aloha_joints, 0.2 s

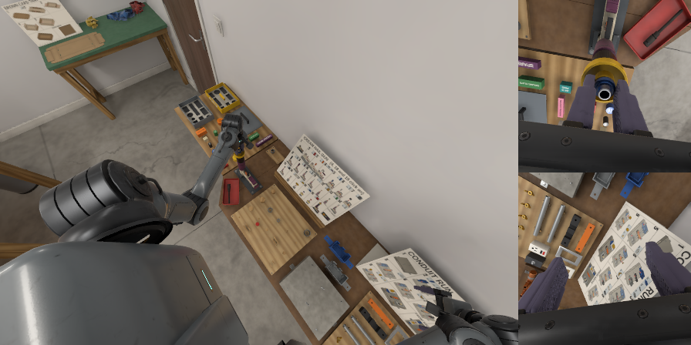R joints 19 10 9 93 16 -114 21, 510 -392 389, 0 0 -100, 74 67 0, 94. L joints 3 5 30 97 13 -102 49, 383 484 288, 0 0 -100, -100 -3 0, 24. Torso joints 745. Base. Camera 195 48 1053, 24 33 -91, 81 -59 0
[0.044, 0.085, 0.524, 1.701, 0.228, -1.787, 0.847, 0.26, 0.336, 0.178, 0.163, 1.617, 0.284, -1.994, 0.360, 1.00, 0.745, 0.000, 0.000, 0.000]

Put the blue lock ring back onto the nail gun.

[0.047, 0.088, 0.525, 1.708, 0.228, -1.797, 0.847, 0.16, 0.337, 0.178, 0.163, 1.616, 0.284, -1.993, 0.360, 1.00, 0.746, 0.000, 0.000, 0.000]
